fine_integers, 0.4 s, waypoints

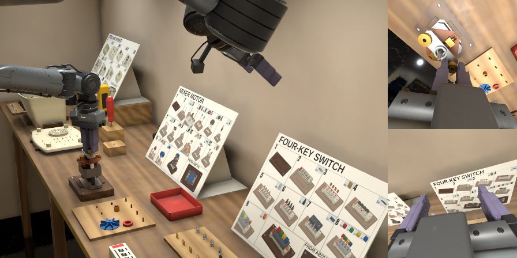R 471 -281 476, 74 -16 -65, -28 -95 -9, 94. L 359 316 158, 1 1 -100, 40 -92 0, 18. Base. Camera -417 -1061 720, 63 72 -31, 75 -66 0
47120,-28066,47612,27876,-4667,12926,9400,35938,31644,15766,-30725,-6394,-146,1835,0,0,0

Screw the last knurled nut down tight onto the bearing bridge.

47107,-28110,47631,27873,-4666,12925,9400,35872,31578,15663,-30597,6930,-73,920,4,1,2
